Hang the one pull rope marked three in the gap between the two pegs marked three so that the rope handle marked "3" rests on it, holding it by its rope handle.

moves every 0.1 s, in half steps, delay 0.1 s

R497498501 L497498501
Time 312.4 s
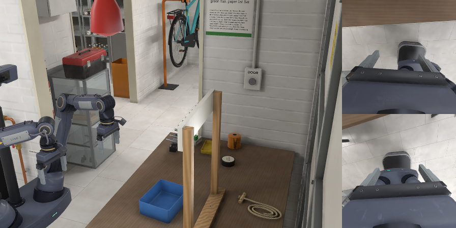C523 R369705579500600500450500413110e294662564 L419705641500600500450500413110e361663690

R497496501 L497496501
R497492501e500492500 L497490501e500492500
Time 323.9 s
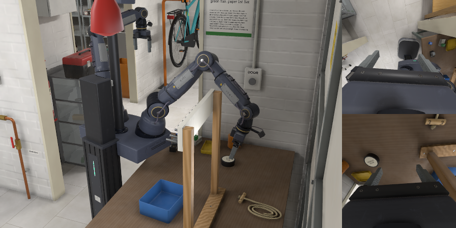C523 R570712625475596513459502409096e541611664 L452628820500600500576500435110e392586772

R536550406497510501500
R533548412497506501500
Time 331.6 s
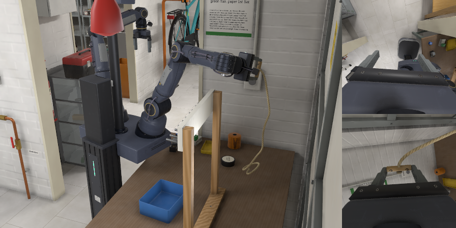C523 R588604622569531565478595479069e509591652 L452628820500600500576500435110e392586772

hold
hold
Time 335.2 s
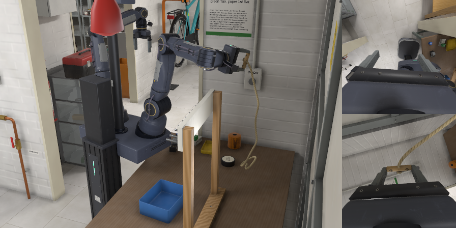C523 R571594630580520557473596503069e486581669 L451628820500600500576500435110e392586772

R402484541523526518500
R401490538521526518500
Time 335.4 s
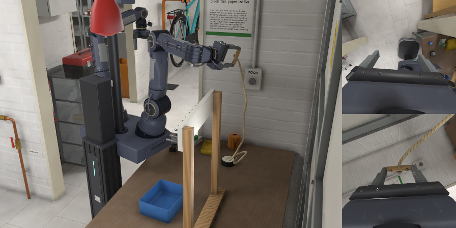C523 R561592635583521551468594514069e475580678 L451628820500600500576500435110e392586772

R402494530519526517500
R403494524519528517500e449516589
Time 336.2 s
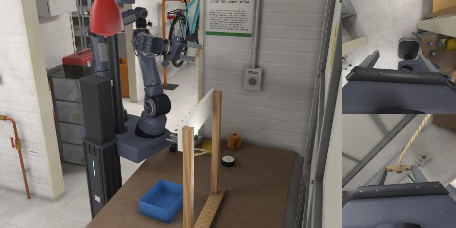C523 R521590639595524519469577556069e458587704 L451628820500600500576500435110e392586772

R427498425522532494500e502494486
R437498412519532491500e506490470
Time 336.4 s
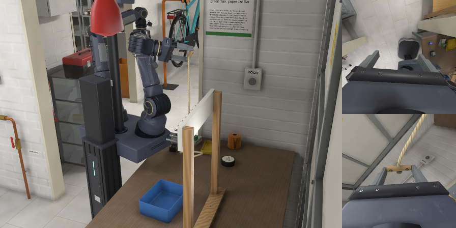C523 R513590632597522510477572565069e458587703 L451628820500600500576500435110e392586772

R447498401518530488500e506486455
R455500392518530484500e504486445
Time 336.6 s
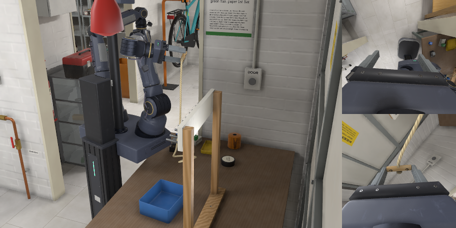C523 R506589624598518500487568572069e458585699 L451628820500600500576500435110e392586772

R460500385519530482500e501486437
R464500387518526479500e497490436
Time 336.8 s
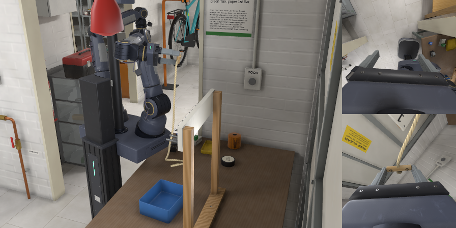C523 R502590612599512491499563577069e458584692 L451628820500600500576500435110e392586772

R466498386518524479500
R472500383520524478500
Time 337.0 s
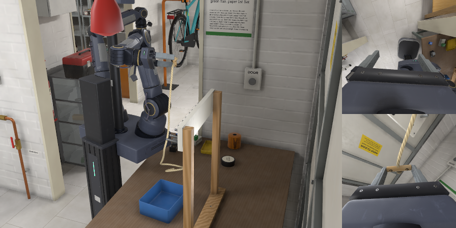C523 R498589601598506483511558581069e457583685 L451628820500600500576500435110e392586772

R480504385524522480500
R487514392525518482500
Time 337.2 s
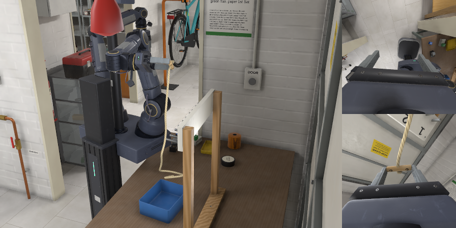C523 R495590589597500476521550584069e454584677 L451628820500600500576500435110e392586772

R498538408528514486500
R508560431529512488500
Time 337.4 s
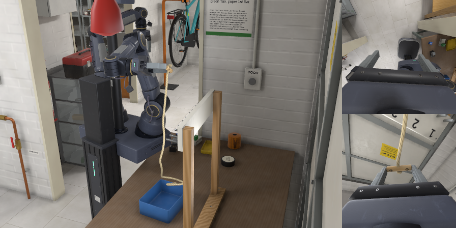C523 R493592579595497470528540587069e452585670 L451628820500600500576500435110e392586772

R515574454529510493500e502504466
R518580468528506495500e503502468
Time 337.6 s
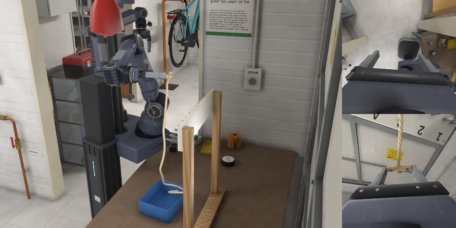C523 R494599572594496466533529590069e451585667 L451628820500600500576500435110e392586772

R518584477528504497500
R516582483528504497500
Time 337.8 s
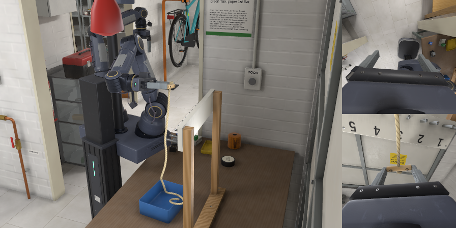C523 R496607570593498465535519592069e451586663 L451628820500600500576500435110e392586772

R514576487525504498500
R513564490520504498500
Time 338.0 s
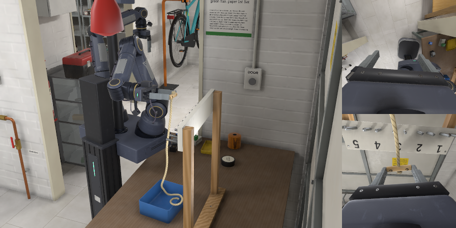C523 R497616568593500463537509592069e449587661 L451628820500600500576500435110e392586772

R511548494513502499500
R508532497509500499500
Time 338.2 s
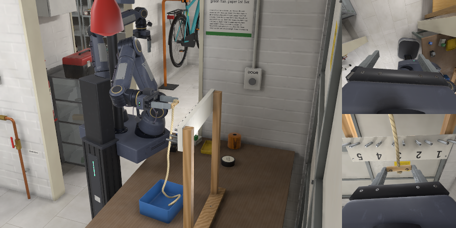C523 R499623567593502462538502593069e448588659 L451628820500600500576500435110e392586772

R503518497
hold
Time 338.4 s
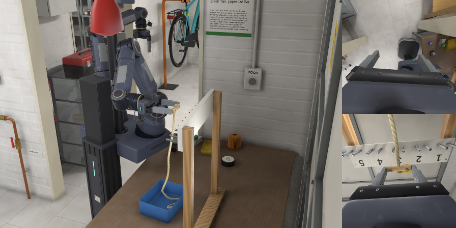C523 R499625567593502462538500593069e447588658 L451628820500600500576500435110e392586772

hold
hold
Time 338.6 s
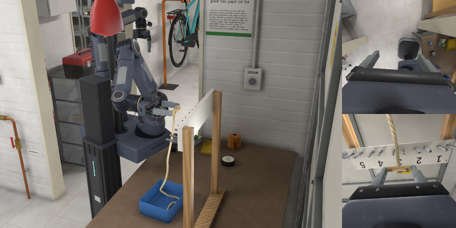C523 R499626567593503462538500593069e447588658 L451628820500600500576500435110e392586772

hold
hold
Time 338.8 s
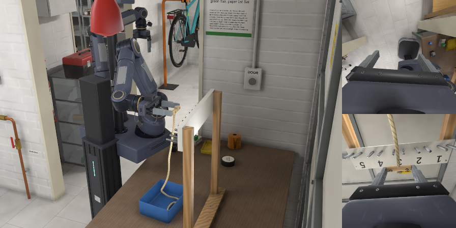C523 R499626567593503462538500593069e447588658 L451628820500600500576500435110e392586772

R502500501
hold
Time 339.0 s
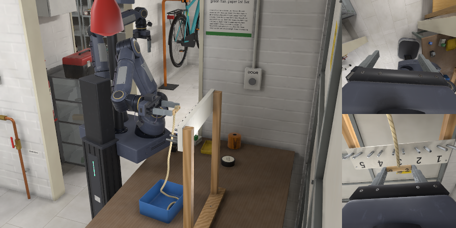C523 R499626567593503462538501593069e447588658 L451628820500600500576500435110e392586772

R503500499
hold
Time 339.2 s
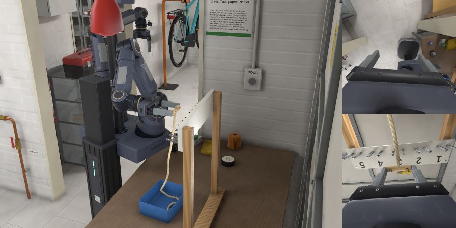C523 R500626567593503462538501593069e447588658 L451628820500600500576500435110e392586772

hold
hold
R512504497501500498500
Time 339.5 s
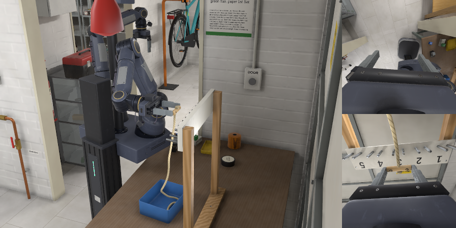C523 R500626566593503462538501593069e448588658 L451628820500600500576500435110e392586772

R527510492
R536514487e512502481
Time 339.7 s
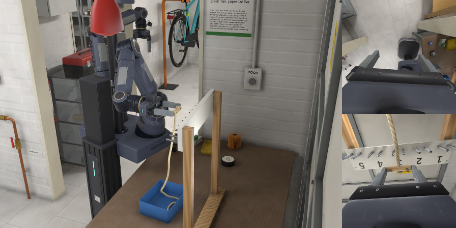C523 R502627566593502462538500593069e447589656 L451628820500600500576500435110e392586772

R535510484502500501500
R537508485
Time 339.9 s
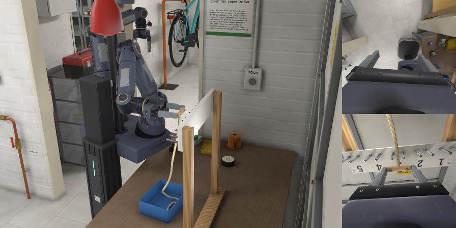C523 R506628564593502463537500593069e449589654 L451628820500600500576500435110e392586772

R536506487
R529506488
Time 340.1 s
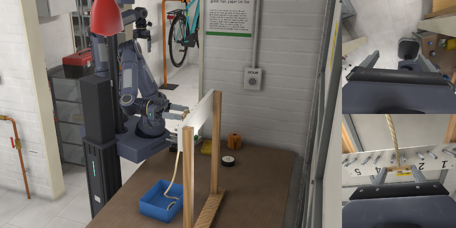C523 R510629563593502463537499593069e450589652 L451628820500600500576500435110e392586772

R524506491
R514506493
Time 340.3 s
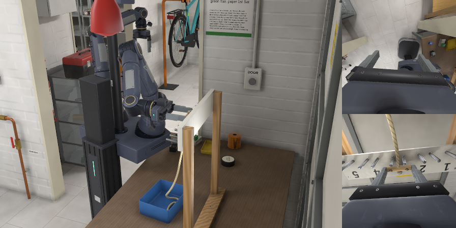C523 R512629562593503463537499593069e450589651 L451628820500600500576500435110e392586772

R508508497
R503510499
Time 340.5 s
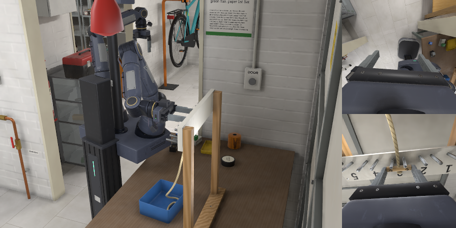C523 R513631561593502462538499593069e450590650 L451628820500600500576500435110e392586772

R502510501
R500506500
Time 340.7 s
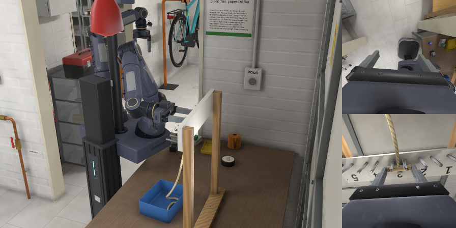C523 R514631561593502463538499593069e450590650 L451628820500600500576500435110e392586772

hold
hold
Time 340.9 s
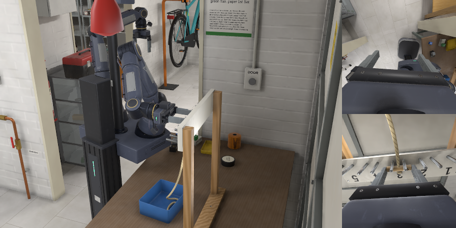C523 R514632561593502462538499593069e449590649 L451628820500600500576500435110e392586772

hold
hold
R500500500500500500512
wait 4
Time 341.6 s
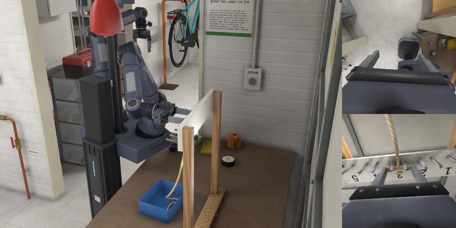C523 R514632561593502462538499593080e449590649 L451628820500600500576500435110e392586772

hold
R495498502
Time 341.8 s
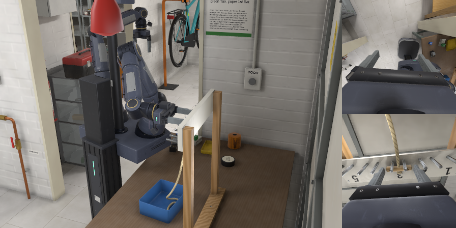C523 R514632561593502462538499593081e449590649 L451628820500600500576500435110e392586772

R484496506
R472494510
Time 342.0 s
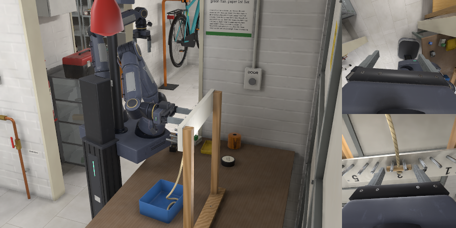C523 R512632562593503462538499593081e449590650 L451628820500600500576500435110e392586772

R460492518
R449490522500500500529
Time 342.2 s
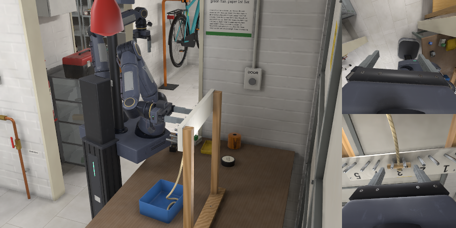C523 R508631563593503462538499593081e448590652 L451628820500600500576500435110e392586772

R440488524e490494528
R434488526e490496528
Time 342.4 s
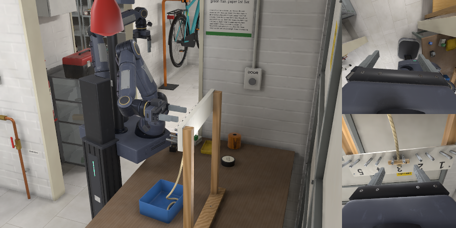C523 R502630566593502462538499593081e447589656 L451628820500600500576500435110e392586772

R433486526e486498529
R434486526e484500528
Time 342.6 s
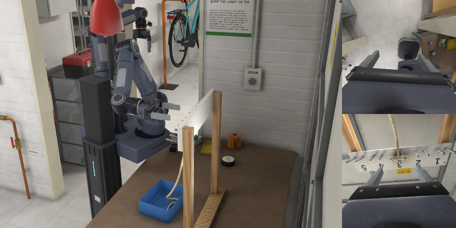C523 R495628569592502462538499593106e446589659 L451628820500600500576500435110e392586772

R442488523
R455492518
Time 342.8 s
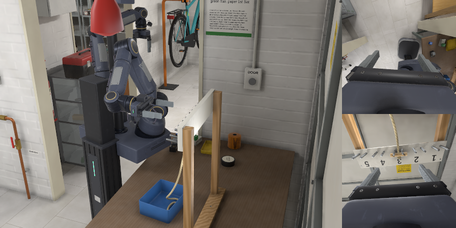C523 R489627571593503462538499593110e444589661 L451628820500600500576500435110e392586772

R468494513
R480496507
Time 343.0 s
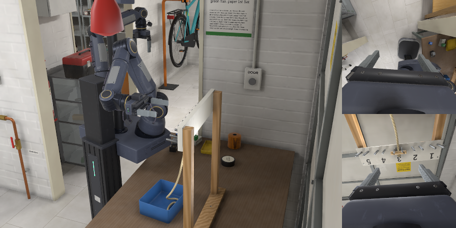C523 R485626573593502462538499593110e443589663 L451628820500600500576500435110e392586772

R492498503
hold
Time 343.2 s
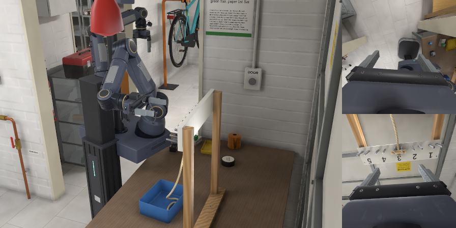C523 R484626573593502462538499593110e443589663 L451628820500600500576500435110e392586772

hold
hold
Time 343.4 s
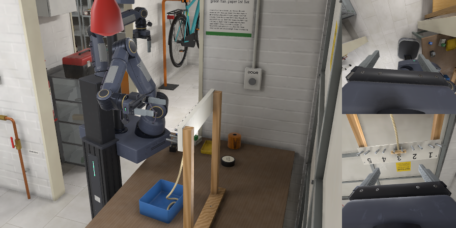C523 R484626573593502462538499593110e443589663 L451628820500600500576500435110e392586772

hold
hold
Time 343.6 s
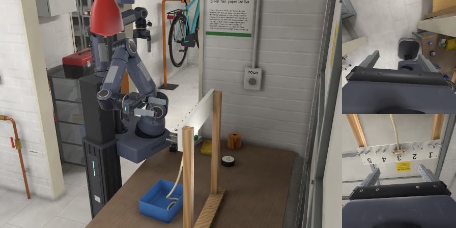C523 R484626573593502462538499593110e443589663 L451628820500600500576500435110e392586772

hold
hold
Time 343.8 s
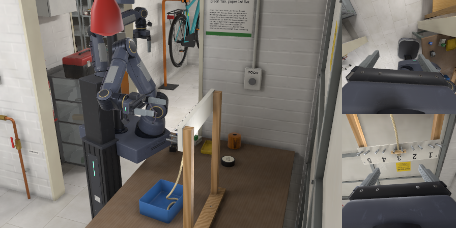C523 R484626573593502462538499593110e443589663 L451628820500600500576500435110e392586772

hold
hold
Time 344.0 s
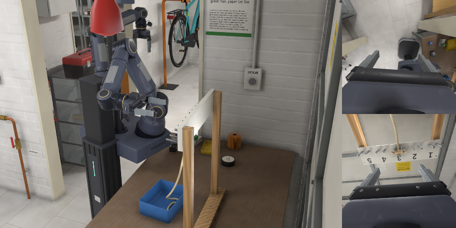C523 R484626573593502462538499593110e443589663 L451628820500600500576500435110e392586772

done
